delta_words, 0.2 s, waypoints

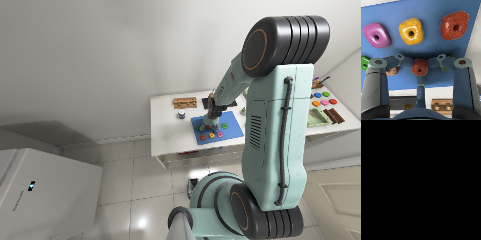R 180 718 350, 0 100 0, -90 0 43, 29, tips 0 -24 132, 19 11 132, -18 10 132. Base. Camera 731, 0 87 49, 100 0 0

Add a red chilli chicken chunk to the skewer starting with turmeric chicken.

R right 12 up 34 away 14 close 13t500502498i497498499m503498499 B500500500
